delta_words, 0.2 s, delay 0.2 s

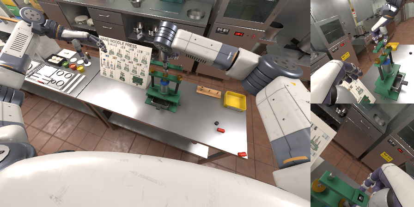R 58 412 499, 1 100 0, 33 -1 95, 12, tips 15 28 124, 16 65 126, 6 45 63, -10 43 56, -22 42 51. L -290 363 500, 39 90 -21, -84 26 -47, 90, tips 15 6 124, 20 -99 125, 4 -99 125, -12 -99 121, -28 -99 105. Base. Head 9 58. Camera 1506, 0 85 53, 100 0 0

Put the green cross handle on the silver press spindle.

R down 9 close 12t502520493i503479493m500500500r500499500l501499500 L right 0 open 1t500500500i500499500m500501500l500501500 B500500500 E500500
